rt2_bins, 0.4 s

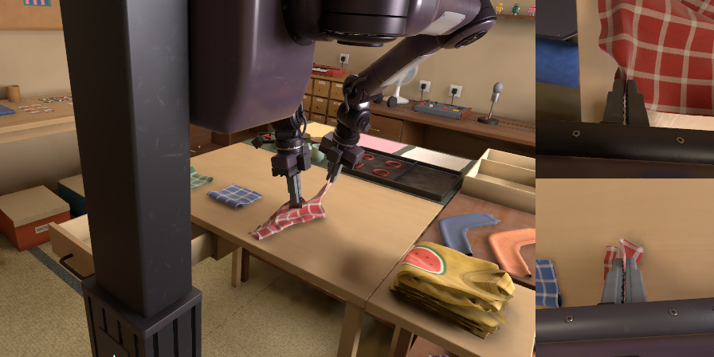R 538 8 912, 18 26 -95, 0 -97 -26, 2. L 353 10 912, 5 -20 -98, 100 7 4, 3. Base. Camera -403 -441 1332, 75 54 -39, 60 -80 6

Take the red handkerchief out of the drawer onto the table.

0 128 106 105 128 128 128 255 128 105 105 128 128 128 255 128 128 128
